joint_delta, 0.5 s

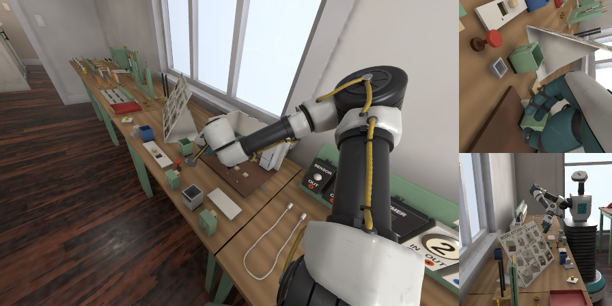R joints -13 124 128 38 -52 70, 523 -402 115, 7 -50 -87, 100 8 3, 15, tips 15 32 124, 24 61 126, 6 61 125, -10 40 66, -22 39 60. Torso joints 199. Base. Head -45 30. Camera 150 -77 502, 51 -61 -61, -70 -71 12

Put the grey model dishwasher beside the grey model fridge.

R498497495499504497499t500500500i500500500m500501500r500500500l500500500 B459594497
